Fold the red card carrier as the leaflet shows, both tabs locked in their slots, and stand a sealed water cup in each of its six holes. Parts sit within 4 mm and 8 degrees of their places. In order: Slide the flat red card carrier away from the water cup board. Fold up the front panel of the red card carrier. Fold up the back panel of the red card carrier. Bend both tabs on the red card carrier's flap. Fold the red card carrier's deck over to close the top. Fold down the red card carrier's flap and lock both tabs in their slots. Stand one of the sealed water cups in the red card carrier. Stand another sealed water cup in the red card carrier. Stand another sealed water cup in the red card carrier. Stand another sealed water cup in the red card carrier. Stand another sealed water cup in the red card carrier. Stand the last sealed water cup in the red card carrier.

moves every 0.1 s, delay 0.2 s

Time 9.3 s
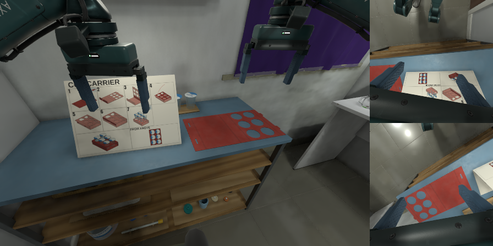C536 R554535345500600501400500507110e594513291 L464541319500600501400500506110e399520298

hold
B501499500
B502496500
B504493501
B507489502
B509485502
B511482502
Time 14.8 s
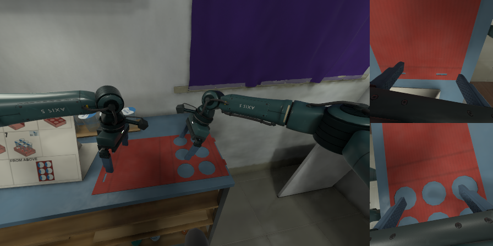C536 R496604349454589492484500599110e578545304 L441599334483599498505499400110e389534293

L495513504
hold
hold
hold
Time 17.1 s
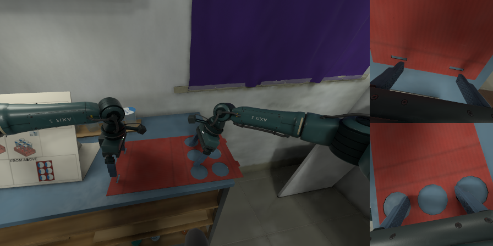C536 R512610347454589495486499599095e593548298 L439605336483599498513500401110e389537293

R507502500500500500515
hold
hold
hold
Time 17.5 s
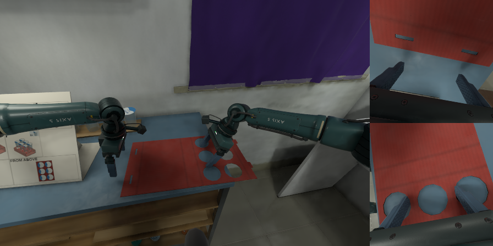C536 R520610346454588494487500599107e597548296 L439606336483598498513500401110e389537293

R498498500
R489487499500500503500
R477476497499500505500
R458482494499500507500
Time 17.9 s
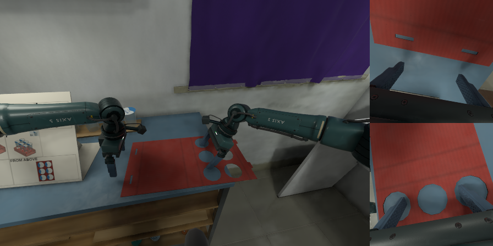C536 R518608346452588494487499599110e596548296 L439606336483598497513500401110e388537293

R442494492499500508500e472504514
R435501491499500508500e466506515
R438501492499500508500
R447501493499500507500
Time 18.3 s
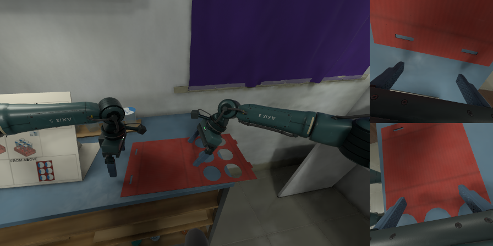C536 R499604343445583493487500599110e586549301 L439606336483598498513500401110e389537293

R458500495499501506500
R476500497500501504500
hold
hold
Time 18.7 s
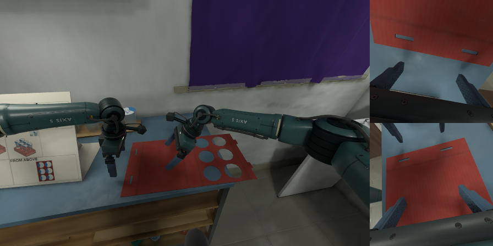C536 R479604341437577492487500599110e576552304 L439606336483598497513500401110e389537293

hold
R496509499500499500500 L502506499500502501500
R493517498 L503511499500504502500
R493521498499499501500 L503513499500504501500
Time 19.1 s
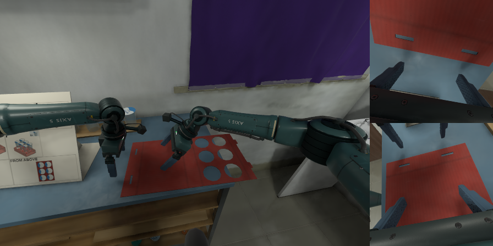C536 R478604341437577492487499599110e575553304 L439606336483598498513500401110e389537293

R496519499 L503511500500503500500
R498514499 L505509501500502500500
L506507502
L508504502499501500500
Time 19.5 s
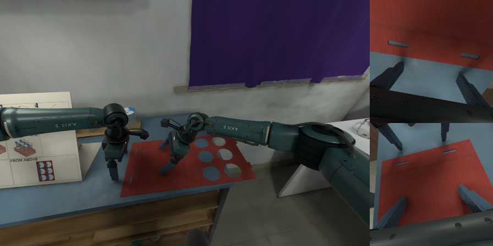C536 R476610341435576491486499599109e573557305 L440611336481598499507500400110e390539295

L511503502499502499500
L510502502501502499500
L507500501503502499500
R499513498 L507499501505502499500
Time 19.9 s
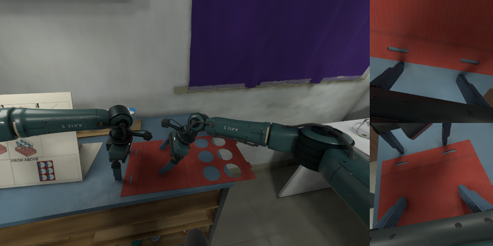C536 R476610341435575491486499599109e573557305 L442611337480598500508501400110e392539297

L508499501506500498500
L509499501505496498500
L506500501503491499500
L504502501500489497500
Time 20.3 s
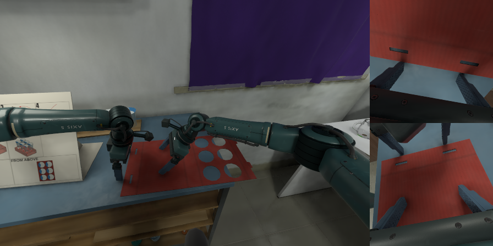C536 R476610341435575491486499599109e573557305 L444610337479598506508507401110e392538297

L504502501497488494500
L506501501494491492500
L509499502494496489500
L512497504498502485500
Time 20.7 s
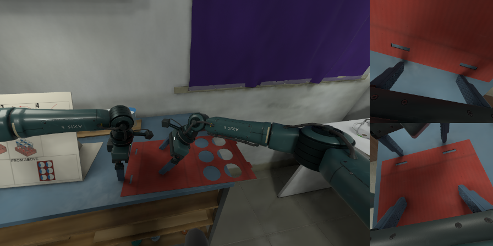C536 R476610341435576491486499599109e574557305 L443610336482598498521502402110e392539296

L515496505504504482500
L516493505507502480500
L518489504507500479500
L519486504505500477500
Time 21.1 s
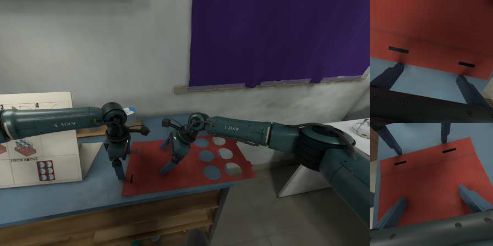C536 R477610341435576491486499599109e574556305 L444610337498600498515499401110e386541291

L521486504505500476500
L523491504504500476500
L522495504504500477500
L523497504504500478500
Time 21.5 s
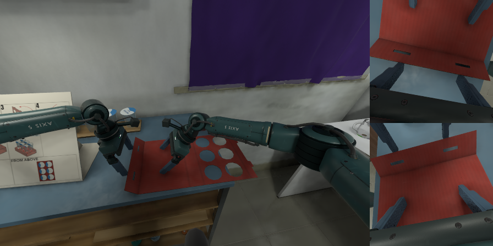C536 R476610341435576492486499599109e573557305 L450604338528596505515500401110e379543283

L524500504503500479500
L526503505503500482500
R497512497 L526506506502500485500
R497504497 L523508505502500488500
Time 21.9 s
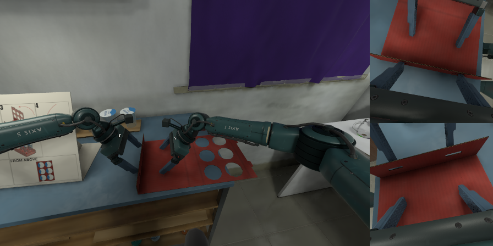C536 R476610341435576492486499599109e573556305 L459603339555583508515500401110e377548280

R500493497 L518510504501500491500e504507505
R515481500 L512513502501500494500
R537473506500500502500 L507516500500500497500
R558483509500500503500 L502513499500500499500
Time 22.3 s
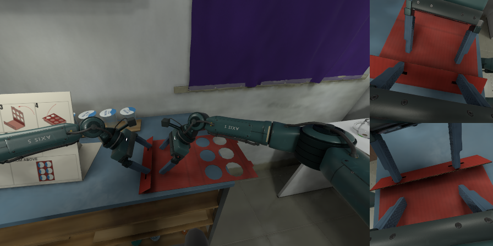C536 R479606340436576491486500599110e576554304 L469606340568573510514501401110e380551282

R570497510499500504500 L501507499
R574505511499500504500e546507476 L500507499
R575506511499500504500e540505476
R574505511499500504500
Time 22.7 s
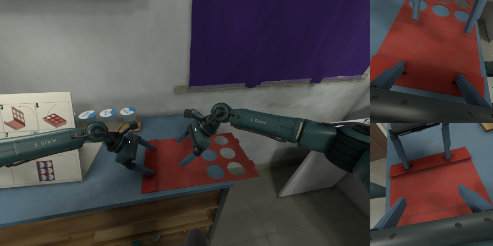C536 R506603345432573491487499599110e596555296 L470608341569571511515501401110e380552282

R574506511499500504500
R575506511499500503500
R574506511499500503500
R572506511499500504500
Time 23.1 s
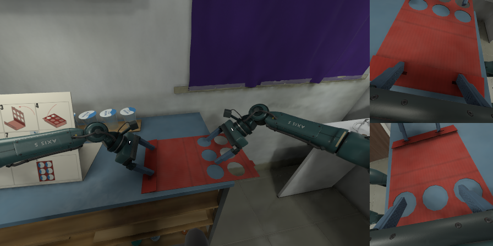C536 R538605349428569491487500599110e608557286 L470608341569571511515501401110e380552282

R566507510499500503500
R551513508499500503500
R534518505500500502500
R517514503
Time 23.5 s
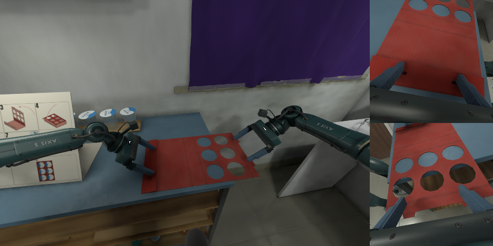C536 R563607353425565490487500599110e610560284 L470608341569571511515501401110e380552282

R506506502500500500500
hold
hold
hold
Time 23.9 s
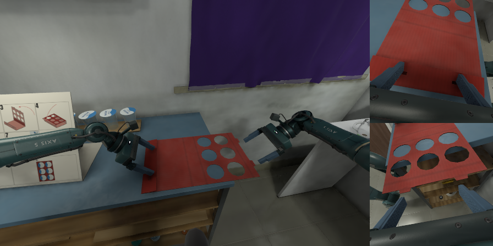C536 R570611353424564490487499599110e608561285 L470608341569571511515501401110e380552282

hold
R499501501
hold
hold
hold
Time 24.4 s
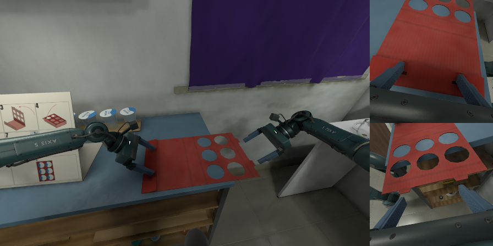C536 R569611354424564490487500599110e608561285 L470608341570571511515501401110e380552282

R496517503
R490532504499499499500
R476531501
R468516497e498505500
R476491496
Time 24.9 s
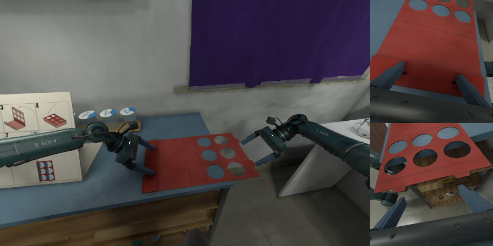C536 R566619354424564489486501599110e603566288 L470608341570571511515501401110e380552282

R488470499500500501500
R492457500500500506500
R488454499498500512500
R485450498498500513500
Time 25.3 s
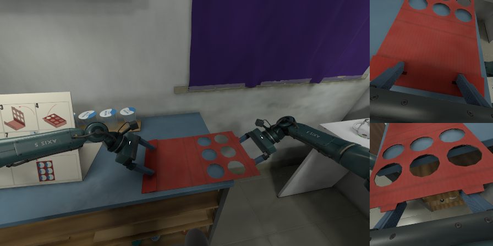C536 R557613353424564489486500599110e607562286 L470608341570571511515501401110e380552282

R481448498498500512500
R475447497498500511500
R469448496498499511500e502489501
R461451495498499511500e499490504
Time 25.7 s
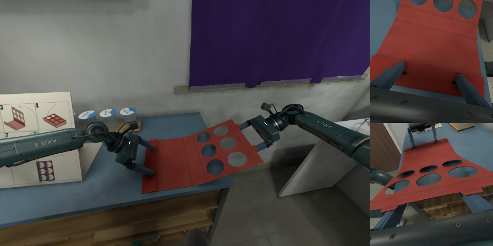C536 R550592352414549488486500599110e609558285 L470608341570571511515501401110e380552282

R454455494498500511500
R448461493498500512500
R444467492498500512500
R439475492498500512500
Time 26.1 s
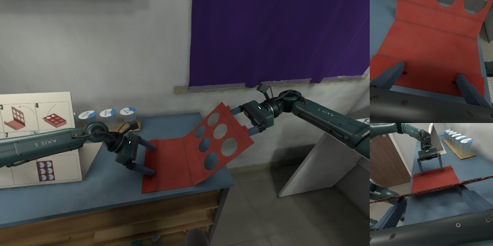C536 R533572350407535486485500599110e608556287 L470608341570571511515501401110e380552282

R437482491498500511500
R437491491498500511500e477514513
R439498491499501511500e475515513
R442500492499501509500
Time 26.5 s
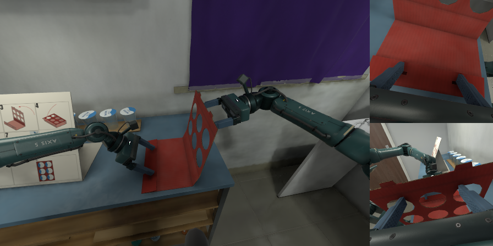C536 R507562346403519485485501599110e600560292 L470608341570571511515501401110e380552282

R446500492499500508500
R452507493499500506500
R461516495499500505500
R474523497499500504500
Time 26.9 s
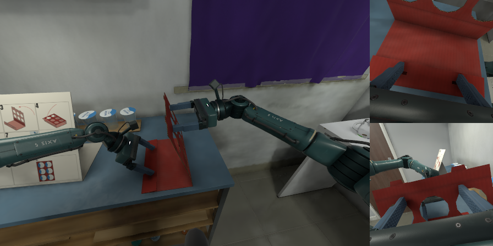C536 R483562342401506485485500599110e588567297 L470608341570571511515501401110e380552282

R486528498
R497529499500500501500
R501527500
R495520500
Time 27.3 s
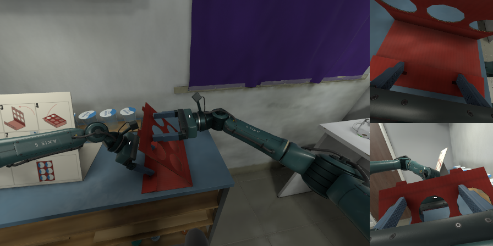C536 R474571341401501485485500599110e582575296 L470608341570571511514501401110e380552282

R487514499
R488512500
R493507501
R497504501
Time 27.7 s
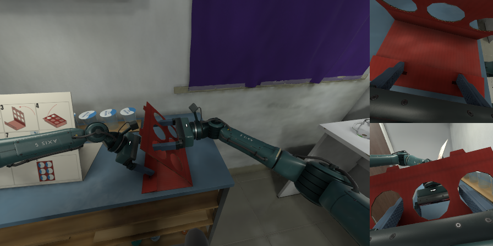C536 R470579340401500484484500599110e578578296 L470608341570571511514501401110e380553282

hold
hold
hold
R502499501
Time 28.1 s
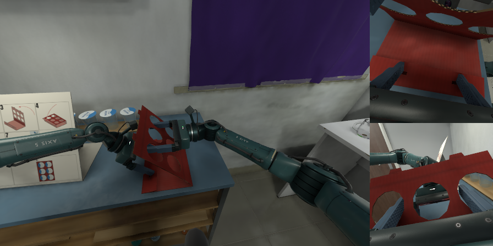C536 R469579340401501485485500599110e577578296 L470608341570571511515501401110e380553282

R502497501500501499490
R502497501500501499490
R500499500500500500490
R500501500500500500490
R501502500500500500490
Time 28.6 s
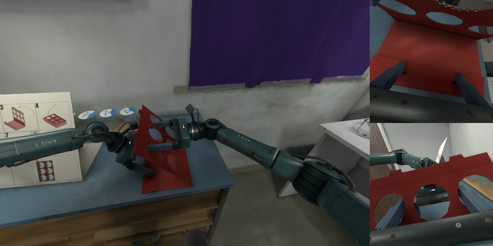C536 R469578340401501485485500599102e578577296 L470608341570571511515501401110e380552282

R501502500499500500490
R502501501499500501490
R507499502499500503500
R513497502499500505500e507504496
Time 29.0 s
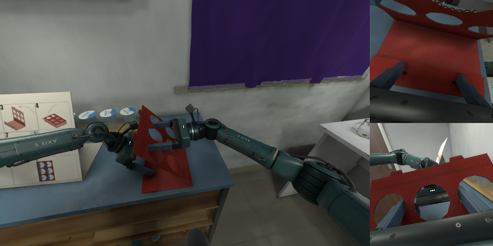C536 R470578340401500485485500599100e578578296 L470608341570571511515501401110e380553282

R517499503499500504500
R518502503 L498506499
R514506503 L497500499499500503500
L495493499499500505500
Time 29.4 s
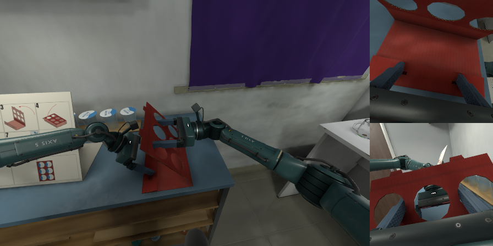C536 R474575341401494485485500599100e581578295 L470608341570571511514501401110e380553283

L492487499
L488486499
L481480498499500502500
L477470497499500503500
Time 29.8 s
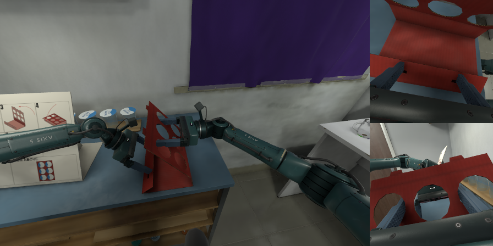C536 R476574341401496485485500599100e582578295 L466603340566574510515500401110e378550281

L480457498499500503500
L487448499499500503500
Re500504498 L492444500499500504500e499480498
L496444500499500504500
